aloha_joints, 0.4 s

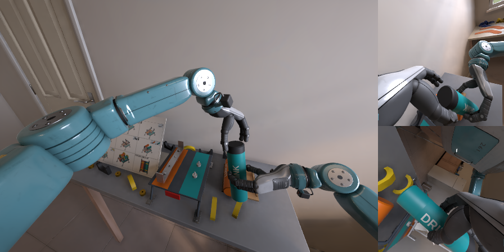R joints 27 52 -10 119 112 -55 -127, 494 -171 965, 78 54 -31, -57 82 0, 50, tips 16 14 124, 24 79 125, 7 79 125. L joints 111 -1 -78 63 101 -66 17, 522 -154 1066, -26 -16 -95, -58 82 2, 78, tips 15 -1 124, 24 -93 126, 6 -93 125. Torso joints 222. Base. Head -1 28. Camera 195 -2 1303, 88 -2 -48, -2 -100 0
[1.946, -0.024, -1.363, 1.104, 1.765, -1.150, 0.294, 0.81, 0.015, -0.001, 0.124, 0.024, -0.093, 0.126, 0.006, -0.093, 0.125, 0.468, 0.912, -0.182, 2.077, 1.954, -0.966, -2.219, 0.52, 0.016, 0.014, 0.124, 0.024, 0.079, 0.125, 0.007, 0.079, 0.125, 0.222, 0.000, 0.000, 0.000, -0.017, 0.496]

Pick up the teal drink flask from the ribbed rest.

[1.886, -0.007, -1.395, 1.191, 1.708, -1.091, 0.348, 0.81, 0.015, -0.001, 0.124, 0.024, -0.093, 0.126, 0.006, -0.093, 0.125, 0.468, 0.913, -0.182, 2.078, 1.954, -0.965, -2.217, 0.36, 0.014, 0.039, 0.119, 0.023, 0.066, 0.123, 0.006, 0.066, 0.122, 0.222, 0.000, 0.000, 0.000, -0.016, 0.496]
